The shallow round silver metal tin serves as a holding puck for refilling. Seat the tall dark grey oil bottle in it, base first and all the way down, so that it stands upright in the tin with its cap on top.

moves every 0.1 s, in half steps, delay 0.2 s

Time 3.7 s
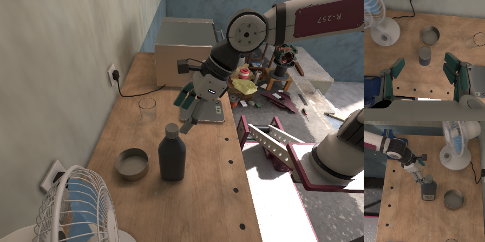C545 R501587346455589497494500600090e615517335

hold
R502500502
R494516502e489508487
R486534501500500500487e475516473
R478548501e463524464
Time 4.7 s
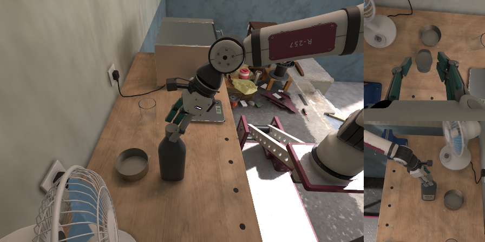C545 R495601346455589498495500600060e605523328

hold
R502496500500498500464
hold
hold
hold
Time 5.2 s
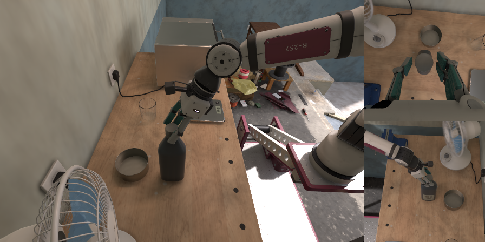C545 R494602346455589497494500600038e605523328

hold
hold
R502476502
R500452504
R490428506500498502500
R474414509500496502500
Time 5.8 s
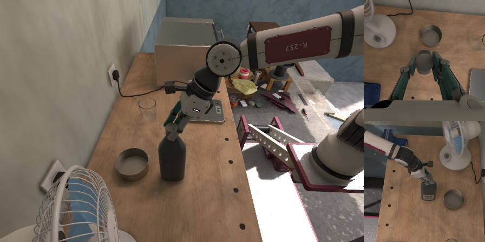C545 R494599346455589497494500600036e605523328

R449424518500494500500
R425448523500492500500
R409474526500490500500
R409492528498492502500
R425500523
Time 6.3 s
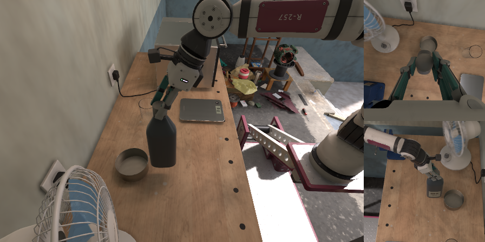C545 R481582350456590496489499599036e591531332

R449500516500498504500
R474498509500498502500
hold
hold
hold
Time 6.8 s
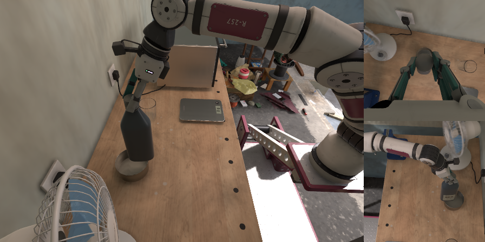C545 R466582354456589493485500599036e578540337

hold
hold
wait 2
R486500497
R468506497
R462520498
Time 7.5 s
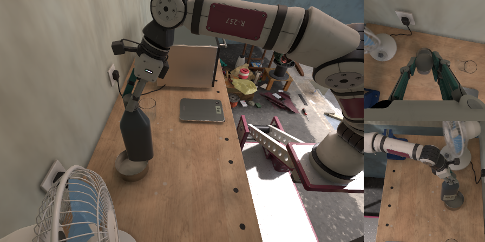C545 R465582353455589493485500599036e577541338

R466532499
R478544499
R492550500
R502548500
R504544500
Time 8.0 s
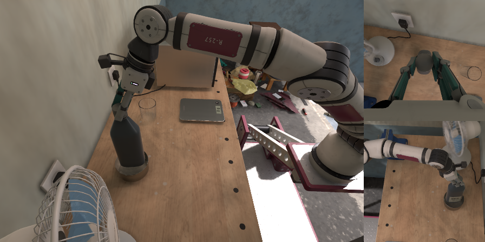C545 R457593353456589493485500599036e570549339

R504532502
R502520502
R502508500
hold
hold
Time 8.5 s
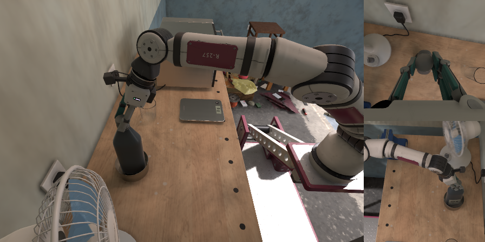C545 R457601353455589493485500599036e570549336

R502500502500500500520
hold
R502500502
hold
R504492502500500500513
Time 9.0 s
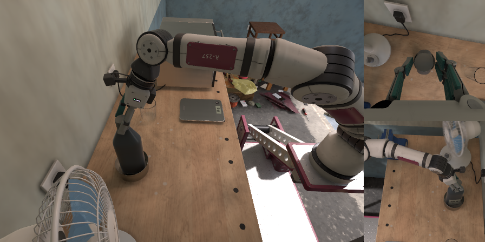C545 R457602353455589493485500599056e570550336

R510480502
R518464505500500502515
R530444505
R538428508500500500511e532460507
R542420508
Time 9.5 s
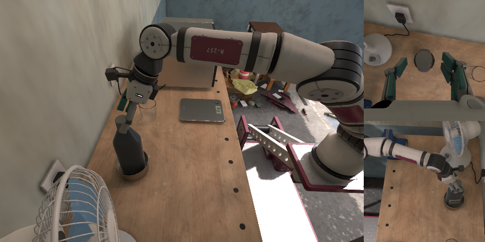C545 R461595353455589493485500599082e574545336

R540424508
R532440503
R524454503
R512476505
R506490504
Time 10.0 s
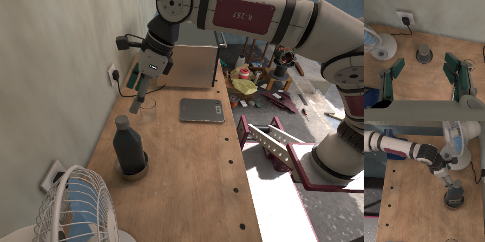C545 R469578355455589493485500599090e582537337

R502496502
hold
hold
hold
hold
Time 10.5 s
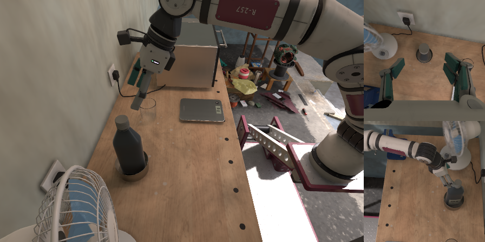C545 R470577355455589493485500599090e582537338

hold
hold
hold
hold
hold
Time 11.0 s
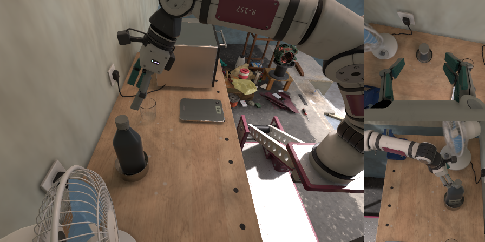C545 R470577355455589493485500599090e582537338

done
